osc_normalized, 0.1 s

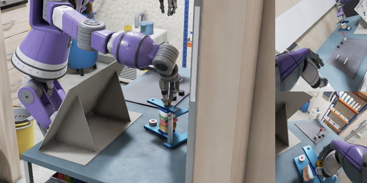R 522 -431 140, 0 0 -100, 13 99 0, 22, tips 15 28 124, 23 65 125, 7 65 125, -10 40 66. L 448 265 292, 0 0 -100, -71 71 0, 39, tips 15 -20 124, 24 -73 125, 7 -74 126, -10 -41 66. Base. Camera 647 -1857 798, -15 90 -40, 99 16 0

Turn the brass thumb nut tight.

[0.000, 0.000, 0.000, 0.000, 0.000, 0.000, 0.93, 0.007, 0.058, -0.033, -0.006, -0.033, -0.013, 0.002, -0.033, -0.013, 0.000, 0.000, 0.000, 0.000, 0.000, 0.000, 0.000, 0.000, 0.000, 0.19, 0.000, 0.000, 0.000, 0.000, 0.000, 0.000, 0.000, 0.000, 0.000, 0.000, 0.000, 0.000, 0.000, 0.000, 0.000]
